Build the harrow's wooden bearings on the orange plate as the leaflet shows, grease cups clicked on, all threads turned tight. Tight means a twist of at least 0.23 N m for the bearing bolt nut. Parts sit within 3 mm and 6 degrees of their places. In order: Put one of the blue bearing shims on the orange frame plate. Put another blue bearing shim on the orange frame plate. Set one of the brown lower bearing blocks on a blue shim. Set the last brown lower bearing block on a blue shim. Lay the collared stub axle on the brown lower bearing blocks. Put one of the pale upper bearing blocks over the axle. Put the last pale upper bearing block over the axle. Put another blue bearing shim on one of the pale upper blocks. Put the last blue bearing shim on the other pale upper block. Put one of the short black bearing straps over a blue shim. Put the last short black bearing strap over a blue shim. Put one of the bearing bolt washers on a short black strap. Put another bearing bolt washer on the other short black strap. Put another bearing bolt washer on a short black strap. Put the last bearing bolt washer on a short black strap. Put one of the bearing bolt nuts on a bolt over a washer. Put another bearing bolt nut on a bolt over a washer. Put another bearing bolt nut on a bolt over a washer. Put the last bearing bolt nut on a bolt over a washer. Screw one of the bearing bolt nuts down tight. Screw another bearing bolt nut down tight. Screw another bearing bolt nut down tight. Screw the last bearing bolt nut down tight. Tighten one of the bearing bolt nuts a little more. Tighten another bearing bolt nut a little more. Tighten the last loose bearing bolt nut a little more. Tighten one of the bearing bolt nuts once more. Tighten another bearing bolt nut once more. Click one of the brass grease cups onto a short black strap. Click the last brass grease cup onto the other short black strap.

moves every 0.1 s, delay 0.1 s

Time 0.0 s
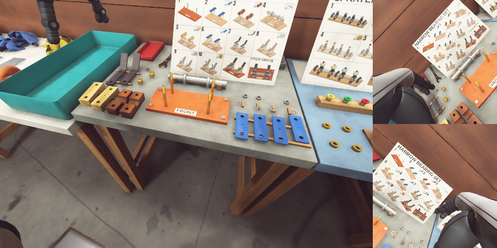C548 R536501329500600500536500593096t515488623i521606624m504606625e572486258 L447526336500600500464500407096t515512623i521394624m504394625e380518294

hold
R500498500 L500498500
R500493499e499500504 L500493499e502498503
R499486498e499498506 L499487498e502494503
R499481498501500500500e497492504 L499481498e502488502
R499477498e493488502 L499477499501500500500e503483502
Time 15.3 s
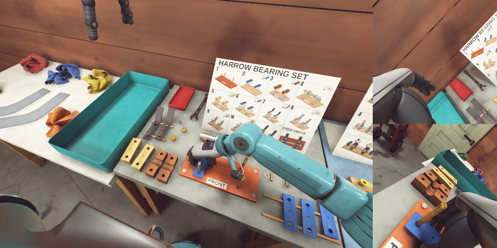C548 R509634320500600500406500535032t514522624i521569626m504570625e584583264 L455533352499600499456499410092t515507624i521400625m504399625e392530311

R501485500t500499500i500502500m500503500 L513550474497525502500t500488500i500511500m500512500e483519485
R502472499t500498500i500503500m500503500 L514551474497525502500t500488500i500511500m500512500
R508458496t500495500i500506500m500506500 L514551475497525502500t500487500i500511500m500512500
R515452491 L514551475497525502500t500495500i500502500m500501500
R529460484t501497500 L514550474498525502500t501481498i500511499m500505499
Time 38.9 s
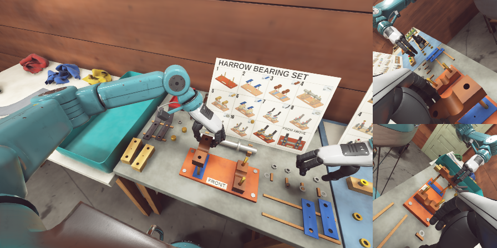C548 R584605299500600500406500535040t515519625i521574626m504574625e624561225 L513608328500600500407500536030t515477624i522432626m504432625e422566322

hold
L500501500
L501503501499499501500
L501505501498498502500
L501505500
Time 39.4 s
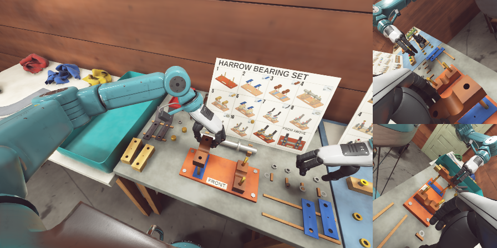C548 R584605299500600500406500535040t515519625i521574626m504574625e624561225 L513608328499600500406499535030t515477624i522432626m504432625e423567322

L500505500
L499505500
L500505500
L500505500
L500504500
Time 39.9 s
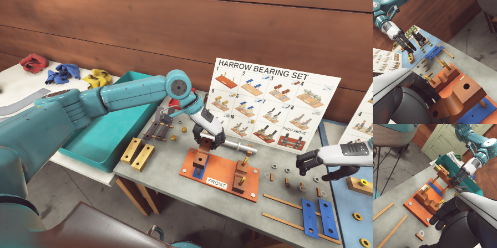C548 R584605299500600500406500535040t515519625i521574626m504574625e624561225 L513611328499600499406499534030t515477624i522432626m504432625e423568322

hold
hold
hold
L500505500e499499500
L500511500e500501499
L500517500
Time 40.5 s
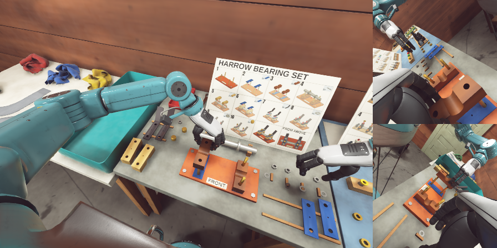C548 R584605299500600500406500535040t515519625i521574626m504574625e624561225 L513612328499600499406499535030t515477624i522432626m504432625e423568322

L500520500
L500522500
L500521500
L500519499
L500516500
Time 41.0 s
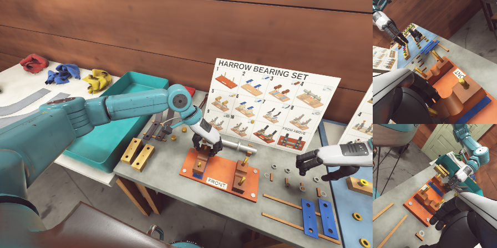C548 R584606299500600500406500535040t515519625i521574626m504574625e624561225 L513624328498600499406499535030t515477624i522432626m504432625e424573320

L500513500
L500509500
hold
L500501500
hold
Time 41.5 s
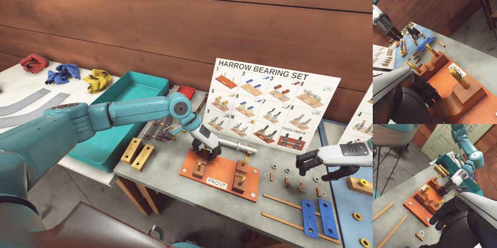C548 R585606299500600500406500535040t515519625i521574626m504574625e624561225 L513629328499600499406499535030t515477624i522432626m504432625e424575318

hold
R492502508500507500500 L500500500t502483496i499511497m500505498
R483505517500516500500 L500499500t499500500i500501500m500501500
R474507525500524500500 Lt500501500i500499500m500499500
R470508530500529500500 L500496500t500501500i500498500m500498500
R468508533501531500500 L500485500t500501500i500498500m500497500
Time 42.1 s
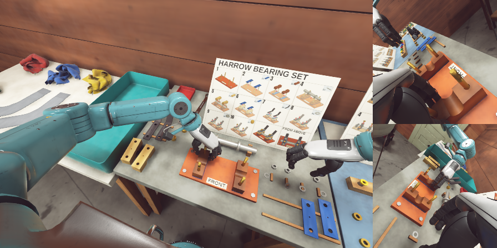C548 R578608305500600499415501553040t515519625i521574626m504574625e622563228 L513629328498600499406499535033t515479625i522431626m504431625e424575318

R467509533501532500500 L499471501t500502500i500498500m500497500
R467509533501532500500 L493459501t500506500i500492500m500493500
R467510533501532500500 L484455502500501500500t500505500
R467512533501532500500 L466470506t500503500i500495500m500496500e470481499
R466513533501532499500 L449491509500501500500e457486490
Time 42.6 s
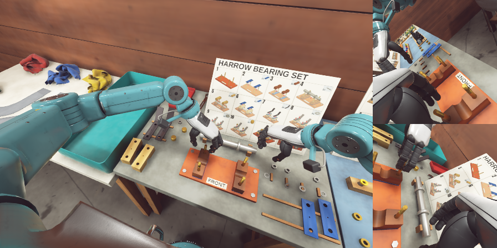C548 R561613323500600499458501591040t515519625i521574626m504574625e614571243 L509613329499600499406499535045t515484625i522424626m504424625e420569321

R466514533501532499500 L441506509500502500500e452491482
R467514533501532499500 L441512509e455492479
R471513529501529499500 L442516509500502500500t500499500
R475512525500525499500 L444518509
R481509519500520500500 L449517509500501500500
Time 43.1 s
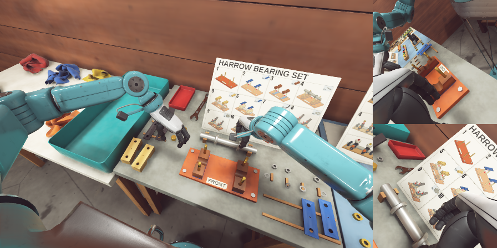C548 R544619339500600500513500599040t515519625i521574626m504574625e591580262 L480615333499600500407499537047t515484625i522422626m504423626e397562312

R486506513501514500500 L455515508500501500500
R493504507501507499500 L466511505500501500500
L477508503500501500500
R501500500500500500500 L489504502
R501500500 L496502501
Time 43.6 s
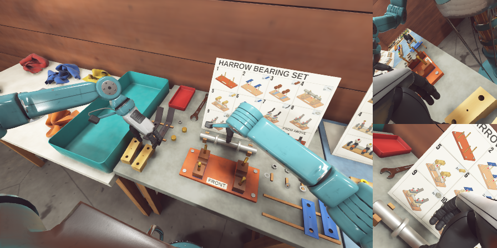C548 R538622346500600500534500594040t515519625i521574626m504574625e578581268 L459622336500600500408500539046t515483625i522422626m504423626e387559303

hold
hold
R500505500
R499511500
R499517500500501500500
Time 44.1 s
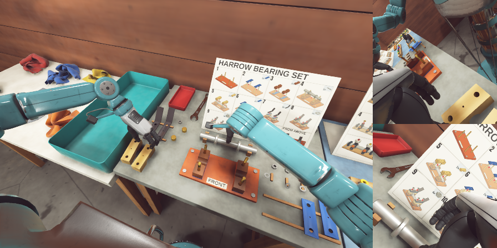C548 R538624346500600500534500594040t515519625i521574626m504574625e579582268 L458622337500600500408500539046t515483625i522422626m504423626e386559303

R499520500e497504498
R499520500
R500517501
R500513500
R500509500
